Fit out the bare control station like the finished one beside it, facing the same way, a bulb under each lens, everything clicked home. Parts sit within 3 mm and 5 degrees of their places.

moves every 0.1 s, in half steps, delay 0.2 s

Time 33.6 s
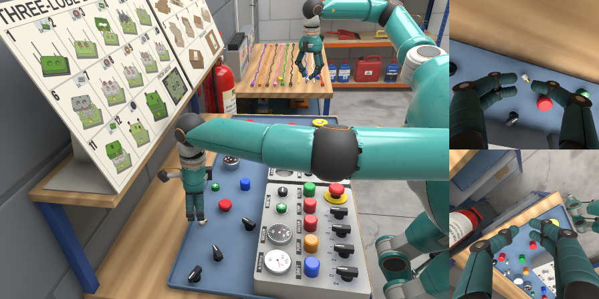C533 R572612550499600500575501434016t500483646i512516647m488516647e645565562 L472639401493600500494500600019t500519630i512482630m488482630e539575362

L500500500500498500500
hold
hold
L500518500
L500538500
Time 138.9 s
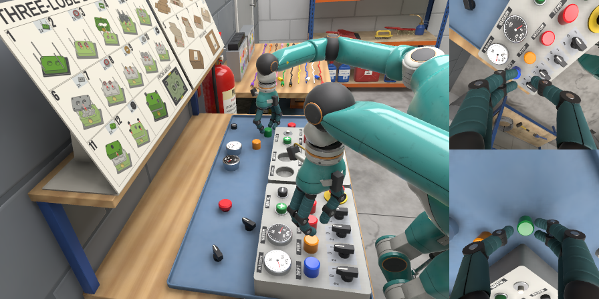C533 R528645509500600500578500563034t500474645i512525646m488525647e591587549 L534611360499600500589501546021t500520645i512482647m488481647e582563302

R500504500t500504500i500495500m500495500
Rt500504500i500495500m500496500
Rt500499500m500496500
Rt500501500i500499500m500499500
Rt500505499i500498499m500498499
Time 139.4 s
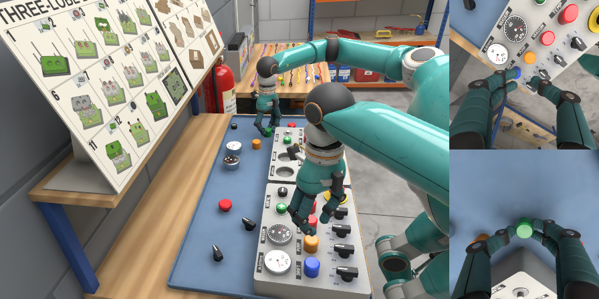C533 R528646509499600500578500563024t500478645i512519647m488519647e592589549 L534611359499600500589501546021t500520645i512482647m488481647e582563302

Rt500510497i500496498m500496498
Ri500495498m500495498
Rt500509497i500493498m500493498
R500496500
R500478500
R503452498
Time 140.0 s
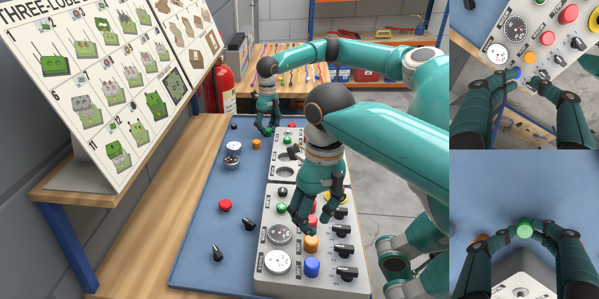C533 R528646509499600500578500563022t500480645i512519646m488518646e592589549 L534611359499600500589501546021t500520645i512482647m488481647e582563302

R518422487
R536404471499500498500
R564422450
R588448433
R599476427500500500500e513480506
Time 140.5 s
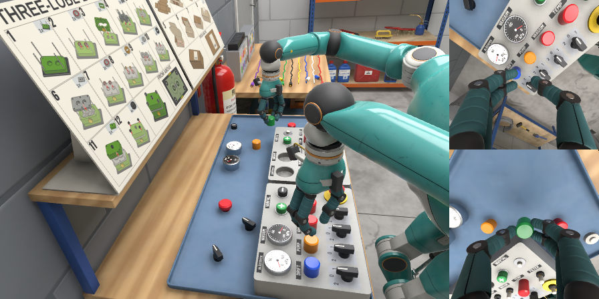C533 R532631506500600500578500563022t500480645i512519646m488518646e592582549 L534611360499600500589501546021t500520645i512482647m488481647e582563302

R597494428e509480504
R577500442e498492497
R551502460e496498498
R524506478
R508508493
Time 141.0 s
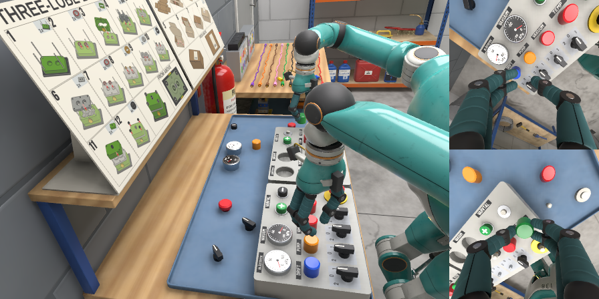C533 R556623487499600500578501563022t500480645i512519646m488518646e595577550 L535611359499600500589501546021t500520645i512482647m488481647e582563302

R502508499
hold
hold
R502502499501500497500
R501504497
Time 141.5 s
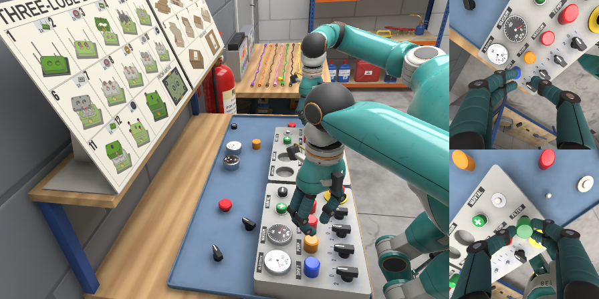C533 R559625485500600500578501563022t500480645i512519646m488518646e595577550 L534611360499600500589501546021t500520645i512482647m488481647e582563302

R501512497
R500520500
R501522502
R500520500
R500518500
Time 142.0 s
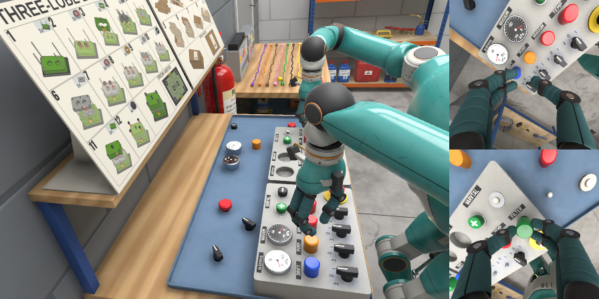C533 R559628484501600500578499563022t500480645i512519646m488518646e594578550 L534611360499600500589501546021t500520645i512482647m488481647e582563302

R500514500
R500508500
hold
hold
R500504500t500511496i500491497m500491497
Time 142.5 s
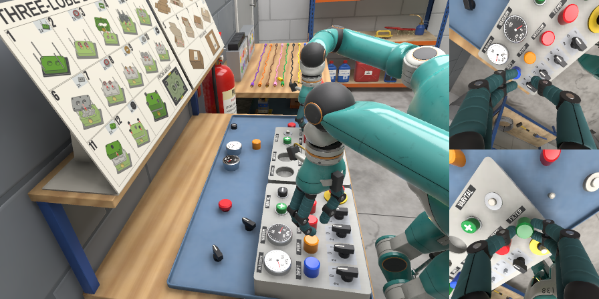C533 R559632484501600500578499563022t500480645i512518646m488518646e594580550 L534611360499600500589501546021t500520645i512482647m488481647e582563302

R500506500t500523490i500482493m500482493
R500514500t500534481i500472487m500473487
R500520500t500535480i500471487m500472487
R501526502i500472487
R501532502
hold
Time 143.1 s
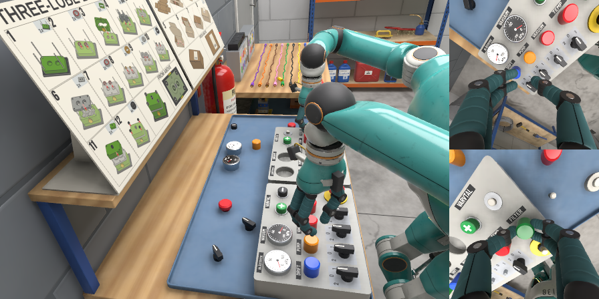C533 R559632484500600500578500563019t500482644i512518646m488517645e594581550 L535611359499600500589501546021t500520645i512482647m488481647e582563302

R501528502
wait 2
R501512502t500518492i500485495m500486495
R501498502t500500501i500499500m500499500
R501498502t500499500i500501500m500501500
R500496500t500498500i500503500m500502500
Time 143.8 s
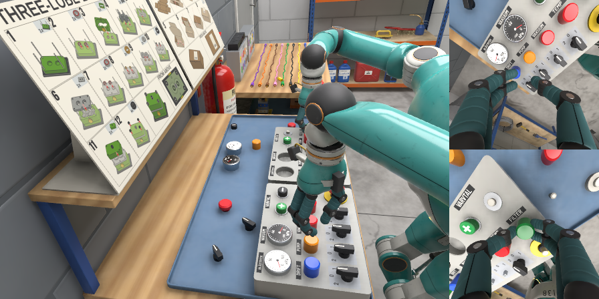C533 R559633484501600500578500563019t500482644i512518645m488517645e594581550 L535611359499600500589501546021t500520645i512482647m488481647e582563302

R500484500t500498499i500503500m500503500
R499470505500502500500
R493464520500506500500
R489472539500512500500t500499500i500502500m500502500
R482498567500522500500t500498501i500502500m500503500
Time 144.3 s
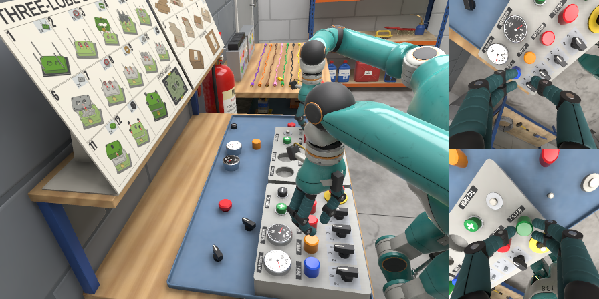C533 R559629485501600500578499562026t500478644i512521646m488521646e594579550 L534611359499600500589501546021t500520645i512482647m488481647e582563302

R475526590500530500500t500497501i500502500
R472550598501532502500i500502501m500503501e560504534
R476562592501530502500t500498501
R481552570501524502500
R487536545501514502500
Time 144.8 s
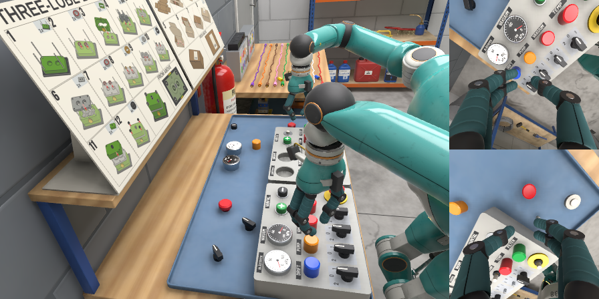C533 R554631504501600500590500544031t500475645i512524646m488524646e606578557 L534611360499600500589501546021t500520645i512482647m488481647e582563302

R493518520501506502500
hold
R500500500500500500500
hold
R500502500
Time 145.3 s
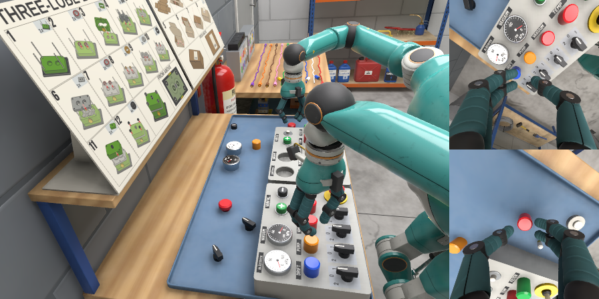C533 R551640515500600500595500532034t500474645i512525647m488525647e611580560 L534611359499600500589501546021t500520645i512482647m488481647e582563302

R501514497
R501526497
R500528500
R500524500t500504500i500495500m500496500
R500518500t500505500i500494500m500495500
R500510500t500505500m500495500
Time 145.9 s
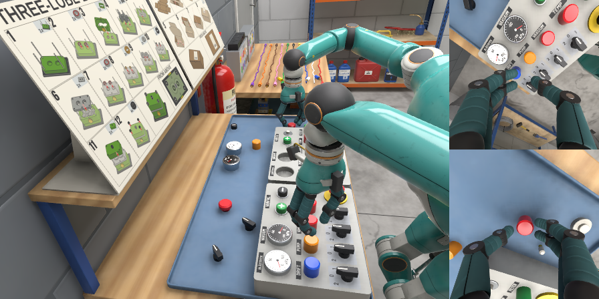C533 R551645515500600500595500533034t500474645i512525647m488525647e611582560 L534611360499600500589501546021t500520645i512482647m488481647e582563302

R500504500t500505500i500494500m500495500
Rt500500501i500499500m500495500
Rt500499500m500495500
Rt500503499i500497499m500498499
Rt500508497i500494498m500497498
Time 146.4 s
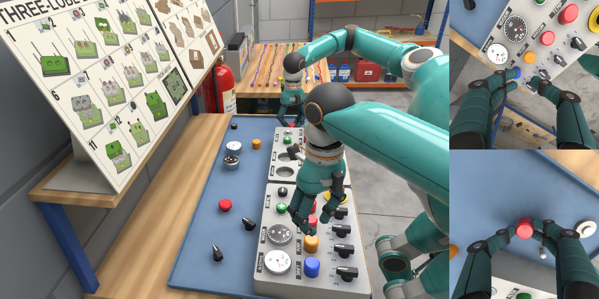C533 R551647515500600500595500533024t500478646i512520647m488519647e611583560 L534611359499600500589501546021t500520645i512482647m488481647e582563302

Rt500509497i500494498
hold
Rm500496499
R500496500i500494498
R500480493
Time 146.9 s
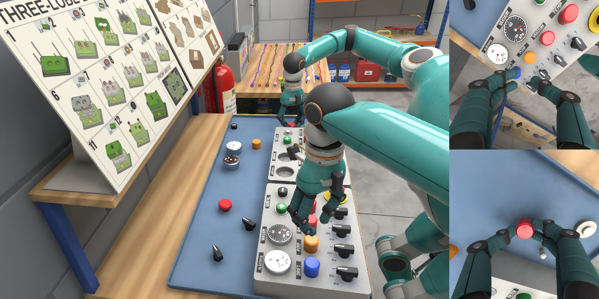C533 R551647515500600500595500533022t500480645i512519647m488519646e611583560 L534611359499600500589501546021t500520645i512482647m488481647e582563302

R501456478
R503430442m500495499
R504410409
R504408390i500493498e428472457
R505420383t500508498e417472443
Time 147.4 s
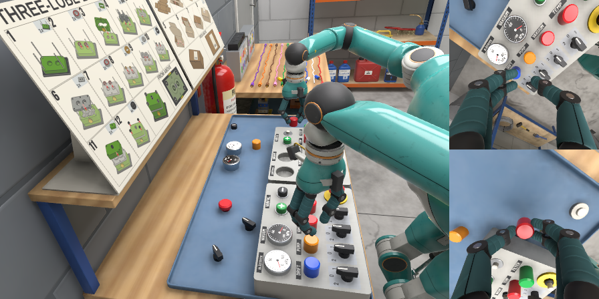C533 R551635506500600500595500532022t500480645i512519647m488519646e608581558 L534611360499600500589501546021t500520645i512482647m488481647e582563302

R505454380t500509497m500495498e413484433
R505486380499500498500m500494498e418496430
R505504380499500498500i500492497e422498421
R504514386
R503520412
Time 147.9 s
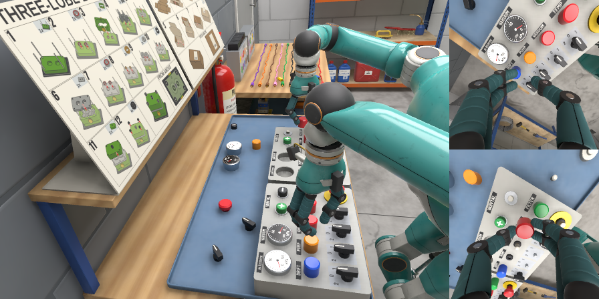C533 R553621473500600500595500533022t500480645i512519647m488518646e586576542 L534611359499600500589501546021t500520645i512482647m488481647e582564302

R503514442
R502508473
R500508493
hold
hold
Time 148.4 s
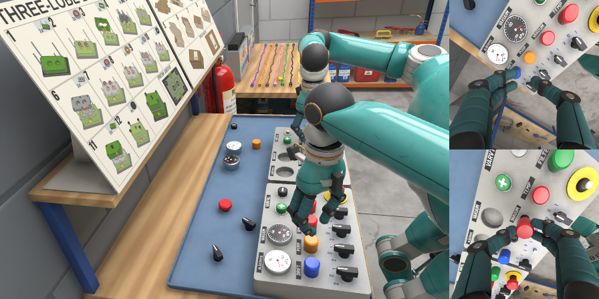C533 R553625456501600500595499532021t500480645i512519646m488518646e573577527 L534611359499600500589501546021t500520645i512482647m488481647e582562302

hold
hold
hold
R501500502
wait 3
R500502500499500498500
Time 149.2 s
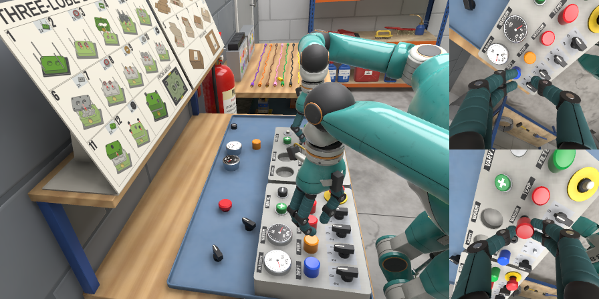C533 R553625456501600500595500533021t500480645i512519646m488518646e573577528 L534611360499600500589501546021t500520645i512482647m488481647e582562302

R500504500
R500512500499502498500
R500520500
R500522500
R500520500
R500518500
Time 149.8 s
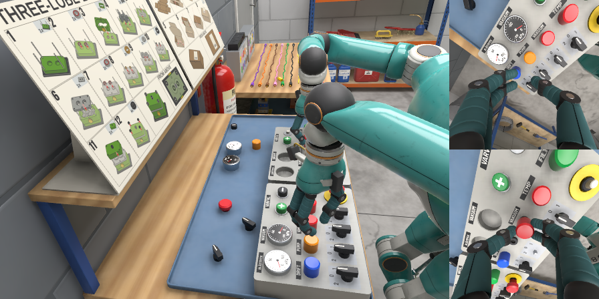C533 R553628456502600499595499532021t500480645i512519646m488518646e573579528 L534611359499600500589501546021t500520645i512482647m488481647e582562302

R500516500
hold
hold
hold
R500502500t500518493i500486495m500487495
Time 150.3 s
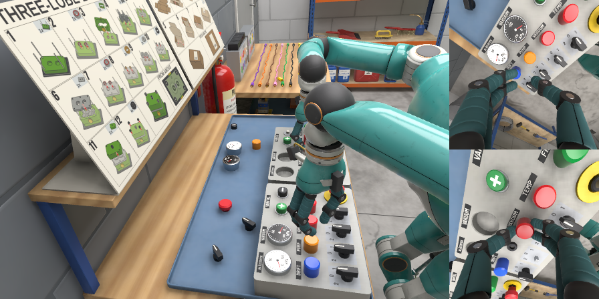C533 R553632456502600499595499532021t500480645i512519646m488518646e573581528 L534611359499600500589501546021t500520645i512482647m488481647e582562302

R500506500t500529485i500477490m500478490
R500514500t500536479i500471486m500472487
R501520502i500471486
R501526502
R501530502
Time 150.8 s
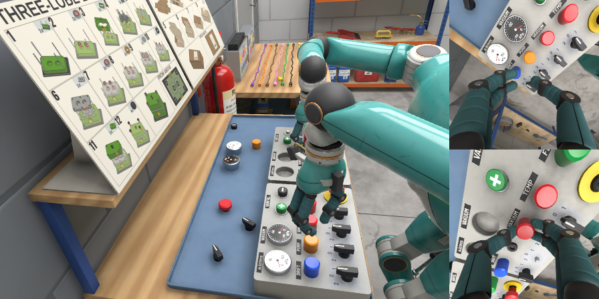C533 R553633456501600499595499532019t500482644i512518646m488517645e573582528 L535611359499600500589501546021t500520645i512482647m488481647e582562302

R501530502
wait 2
R502512503t500518492i500484495m500486495
R502498503t500501500i500499500m500499500
R501498502t500499500i500501500m500501500
R501496502t500498500i500503500m500502500
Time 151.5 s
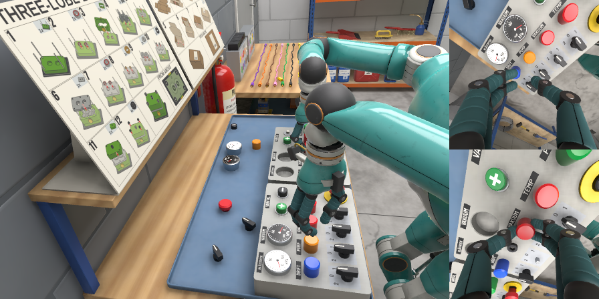C533 R553633456501600499595499532019t500482644i512518645m488517645e573582528 L535611359499600500589501546021t500520645i512482647m488481647e582562302

R501482502t500498500i500503500m500503500
R499462503
R502446511t500500499
R506442526500502500500t500499500i500502500m500502500
R512460556500504500500t500498500i500502500m500503500
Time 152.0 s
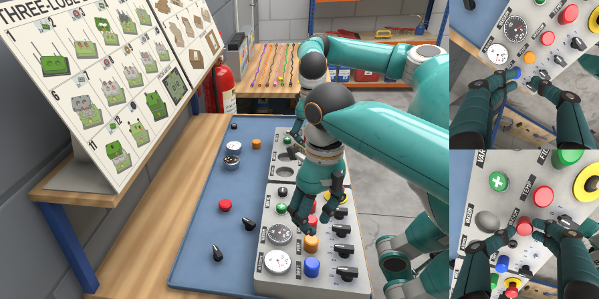C533 R553628456502600499595499532026t500478645i512522646m488521646e573580528 L534611360499600500589501546021t500520645i512482647m488481647e582562302

R516486586500508500500t500501502i500497501m500497501
R519502603501510502500t500502501
R522510606501512502500t500503501m500496501e583496581
R522530606500514500500t500505500i500495500m500495500e593500577
R522552606502514499500t500505499i500496499m500496499
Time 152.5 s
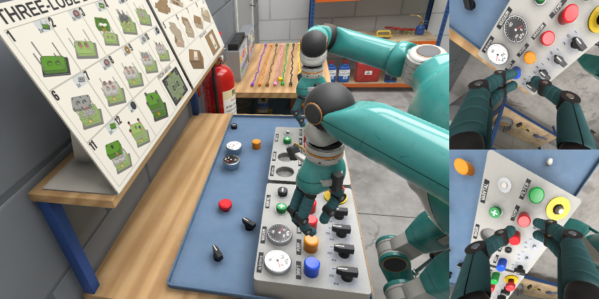C533 R557620474501600499596500526026t500478645i512521647m488521647e586576542 L534611360499600500589501546021t500520645i512482647m488481647e582562302

R520566595503510501500t500515494i500488496m500488496
R516572577500506500500t500505499i500496499m500496499
R507556547500504500500t500511496i500491497m500491497
R503538521t500493503i500504502m500504502
R500520504
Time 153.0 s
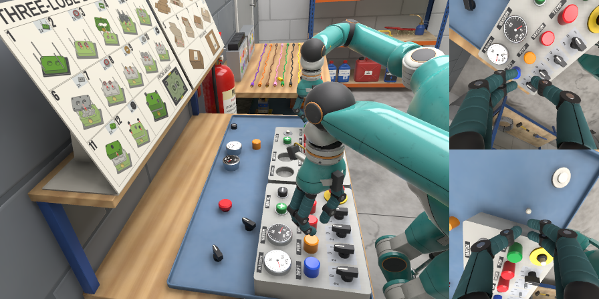C533 R563634501500600499599500516005t500490642i512512645m488512645e610578559 L534611360499600500589501546021t500520645i512482647m488481647e582564302

Rm500506502
R500500500
hold
R500502500
R502514499
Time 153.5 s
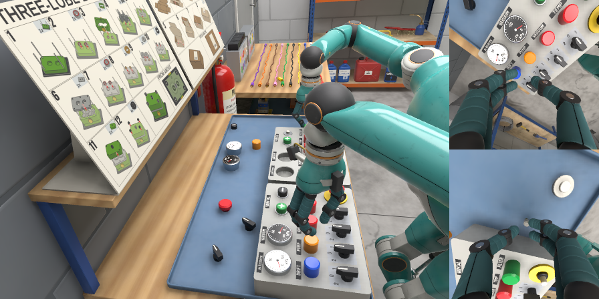C533 R563640503500600499599500515015t500483645i512515647m488515646e612580560 L534611359499600500589501546021t500520645i512482647m488481647e582564302

R503526498
R502530499
R500526500t500503500i500496500m500496500
R500516500t500504500i500495500
R500510500t500504500i500495500m500496500
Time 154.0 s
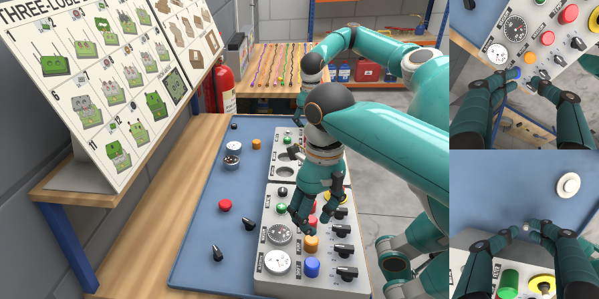C533 R563645503500600500599500515016t500483645i512515647m488516646e612581560 L534611360499600500589501546021t500520645i512482647m488481647e582564302

Rt500504500i500495500m500495500
Rt500504500i500495500
Rt500504500i500495500m500495500
Rt500499500i500495500m500495500
Rt500502499i500498499m500498499
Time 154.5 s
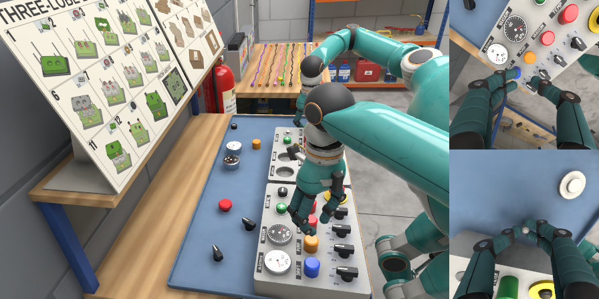C533 R563647503500600499599500515004t500488645i512509647m488510647e612583560 L534611360499600500589501546021t500520645i512482647m488481647e582564302

hold
Rt500506498i500499499m500498499
hold
R500498500
R500480500t500503499i500498499m500496498
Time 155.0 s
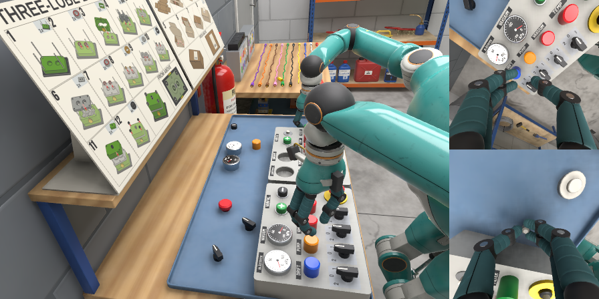C533 R563647503500600499599500515002t500489645i512507647m488509647e612582560 L534611360499600500589501546021t500520645i512482647m488481647e582564302

R500456496
R497428483e486474492
R493408465e466468483
R484400430e432472464
R480404400e402474442
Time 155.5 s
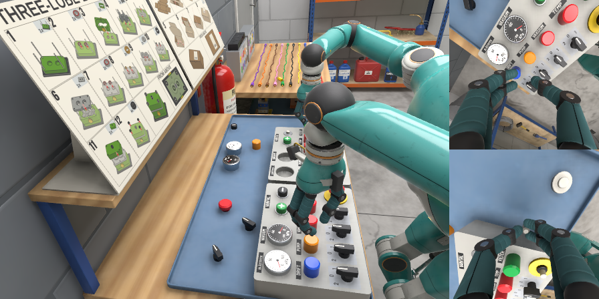C533 R563634501500600499599500515001t500489645i512507646m488509646e611579559 L534611360499600500589501546021t500520645i512482647m488481647e582563302

R476420386e394474424 Le500504500
R476444382499500498500e398480414
R476484382e409492410
R474518383497500499500e421506410
R475550384e428522408
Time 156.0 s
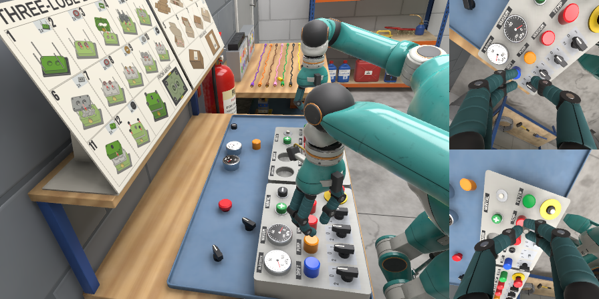C533 R557614472501600499599499515001t500489645i512507646m488509646e587572543 L534611359499600500589501546021t500520645i512482647m488481647e582563302

R476566391e438530409
R481558414
R487540443
R494524474
R499514494
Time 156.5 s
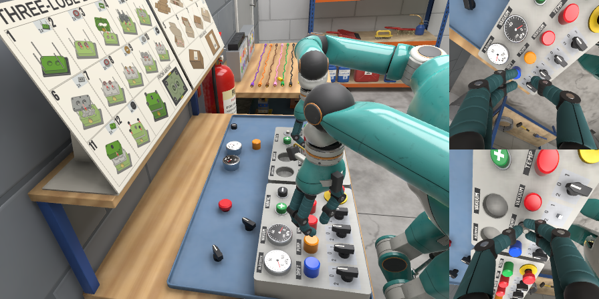C533 R551627444501600499599499515001t500489645i512507646m488509646e568577518 L534611359499600500589501546021t500520645i512482647m488481647e582563302

hold
hold
hold
R500502500498500497500
R497504499500502496500
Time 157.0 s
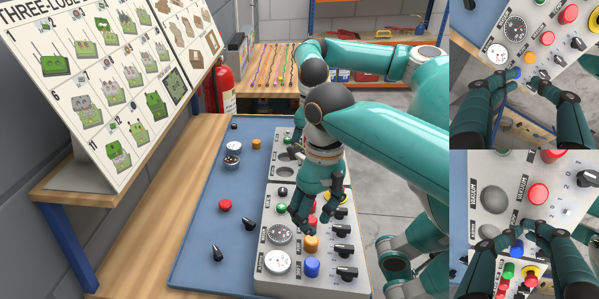C533 R550630442501600498599499515001t500489645i512507646m488509646e567579516 L534611360499600500589501546021t500520645i512482647m488481647e582563302

R497508499501502497500
R500510500
R500510500
R500508500
hold
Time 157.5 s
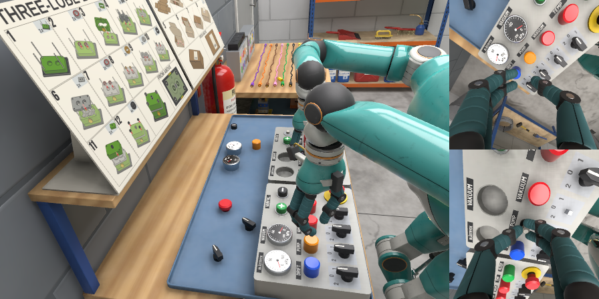C533 R550631442503600498599497515001t500489645i512507646m488509646e567580515 L534611359499600500589501546021t500520645i512482647m488481647e582563302

hold
hold
Rt500502500i500499500m500498500
Rt500501500i500499500m500499500
Rt500498500i500502500m500502500
Rt500497500i500503500m500503500
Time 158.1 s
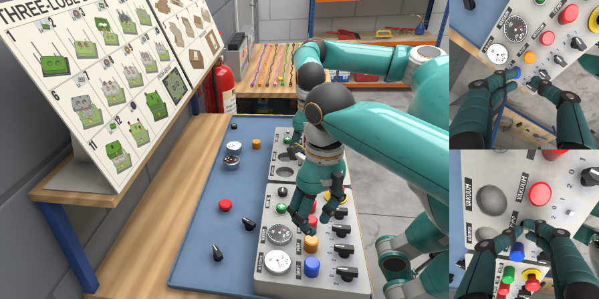C533 R550632442503600498599497515002t500489645i512507647m488509647e566581515 L534611359499600500589501546021t500520645i512482647m488481647e582563302

Rt500496500i500505500m500504500
Rt500495500i500508500m500506500
Ri500507500
Rm500503500
Ri500502500
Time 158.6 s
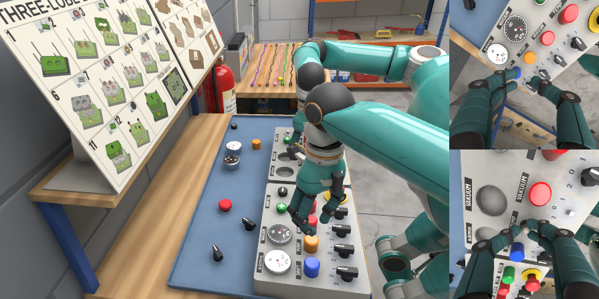C533 R550632442503600498599497515012t500485646i512513646m488514647e566581515 L534611360499600500589501546021t500520645i512482647m488481647e582563302

hold
R500494500
R503480501
R508476502501500502500
R518484503502500503500
R521492504502500503500
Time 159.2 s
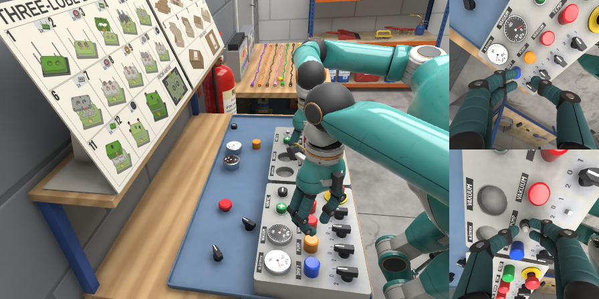C533 R550630442503600498599497515016t500483645i512516647m488516647e567580515 L534611360499600500589501546021t500520645i512482647m488481647e582563302

R520496502502500503500
R513502502
R505506501
R500512500
R500518500
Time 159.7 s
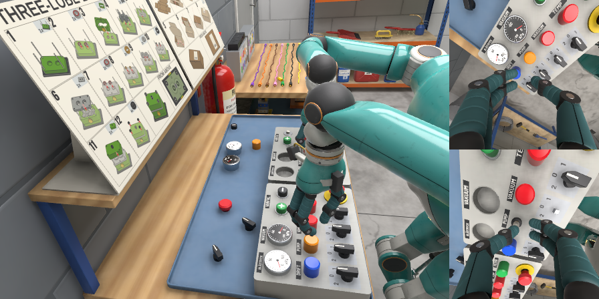C533 R555628443500600500599500515016t500483645i512516647m488516647e567578516 L534611359499600500589501546021t500520645i512482647m488481647e582563302

R502524499
R503530501
R504532502t500496502
R505530501t500494504
hold
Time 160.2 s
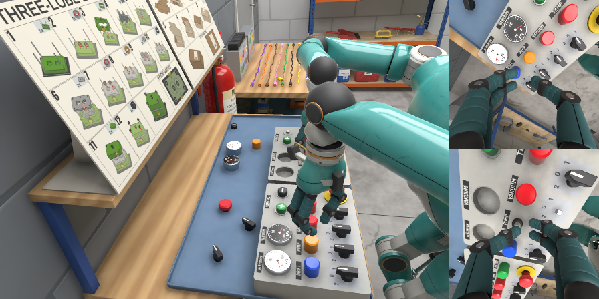C533 R554629443498600499599502514012t500487643i512516647m488516647e567578517 L535611359499600500589501546021t500520645i512482647m488481647e582563302

Rt500493505
Rt500492505
R505518501t500492506
R505498501t500491506
R493490504501506495500t500481504i500509500m500509500
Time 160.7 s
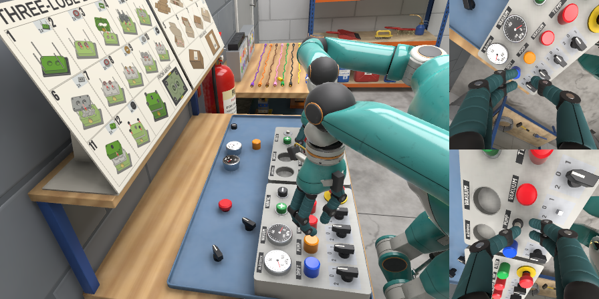C533 R554629443498600499599503514013t500486643i512516647m488516647e567578517 L535611360499600500589501546021t500520645i512482647m488481647e582563302

R470488509501516497500t500471501i500518500m500518500
R441484519500534500500t500479498i500522500m500522500
R410478528499556503500t500490497
R391478535498570504500t500499498
R387482537498578504500t500502499
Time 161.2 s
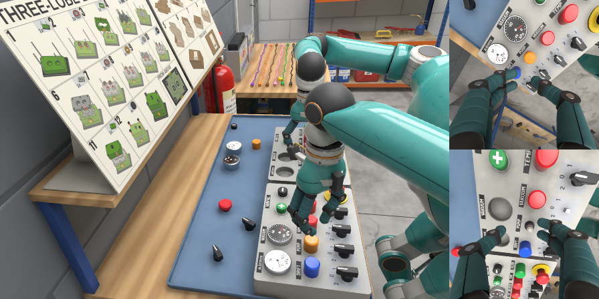C533 R545626446499600500600501495057t500459647i512533647m488533647e568577517 L534611359499600500589501546021t500520645i512482647m488481647e582563302

R387496537498582504500
R384514537499582505500
R386538536496580505500
R386564536496576505500
R402572531498562504500
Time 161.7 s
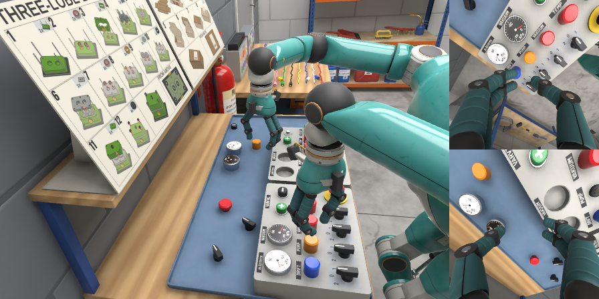C533 R514625457496600499569502428062t500460646i512538647m488538647e566576513 L534611359499600500589501546021t500520645i512482647m488481647e582563302

R429558522499542505500
R458536511499524505500
hold
R497504499
hold
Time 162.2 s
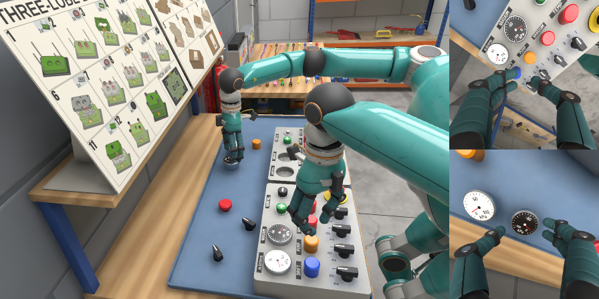C533 R494639463493600499532501405062t500460646i512539647m488538647e562584503 L534611359499600500589501546021t500520645i512482647m488481647e582563302

hold
hold
R502512499
R501522497
R501526497
R502522499t500504500i500496500m500496500
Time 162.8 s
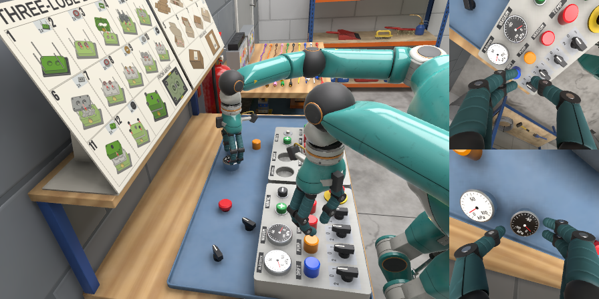C533 R494641463492600499532502405062t500460646i512539647m488538647e562584503 L534611359499600500589501546021t500520645i512482647m488481647e582563302

R500516500t500505500i500495500m500495500
R500508500t500505500m500495500
Rt500505500i500495500m500495500
Rt500505500i500495500m500495500
Rt500502500i500495500m500495500
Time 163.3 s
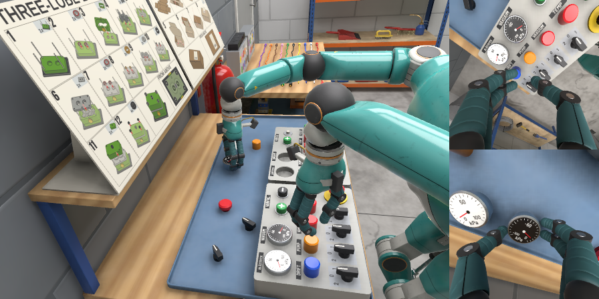C533 R494645463492600499532502405053t500464646i512534647m488534647e562587503 L534611360499600500589501546021t500520645i512482647m488481647e582563302

Rt500503500i500499500m500498500
Rt500508498i500496499m500495499
Rt500514497i500492498m500491498
Rt500515496i500490498m500490498
Rt500515497i500489498m500489498
R500496500m500488498
R502480499502494499500t500514497
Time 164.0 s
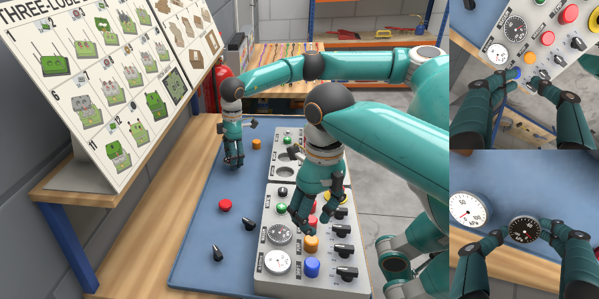C533 R494645463492600499532502405048t500467645i512532646m488532647e562587503 L534611360499600500589501546021t500520645i512482647m488481647e582563302

R503460498502484499500
R511436496502458499500
R520420495505430497500
R533436492507412496500
R540464490504404495500
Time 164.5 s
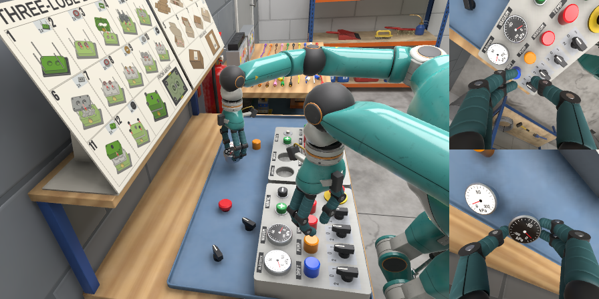C533 R496634462493600499554503416048t500467646i512532646m488532647e562583503 L534611360499600500589501546021t500520645i512482647m488481647e582563302

R547486488504400495500
R550494486504400495500
R554500484504400495500
R552500485501400495500
R553500487501400495500
